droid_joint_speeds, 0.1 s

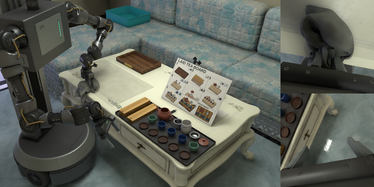R joints 19 16 -17 95 -60 -67 75, 557 -190 548, 47 15 -87, 13 -99 -9, 110. L joints 28 63 -106 130 -32 -60 6, 116 329 480, -3 0 -100, 86 -50 -2, 23. Torso joints 545. Base. Camera 1032 -1146 1505, -28 79 -54, 94 33 0

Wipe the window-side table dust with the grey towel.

[0.00, -0.01, 0.01, 0.00, -0.02, -0.01, 0.01, 0.00, 0.68, -0.70, 0.02, -0.19, -1.47, 0.29, 1.15, 0.87, -0.002, 0.000, 0.000, 0.00]
